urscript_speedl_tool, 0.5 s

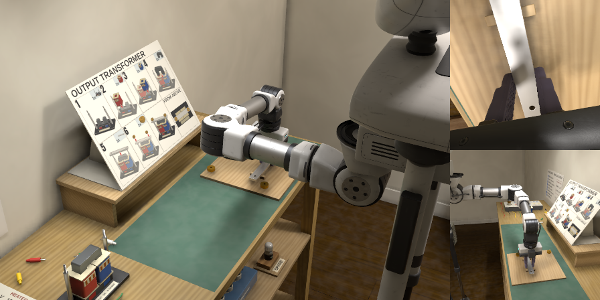R 136 982 1538, -1 100 0, -88 -1 47, 25. Base. Camera 1016, 0 52 85, 100 0 0

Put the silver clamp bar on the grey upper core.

speedl(in_tool([0.086, 0.025, -0.126, 0.00, 0.00, 0.00]), a=5)
rq_move(223)
set_base([0.000, 0.000, 0.000])
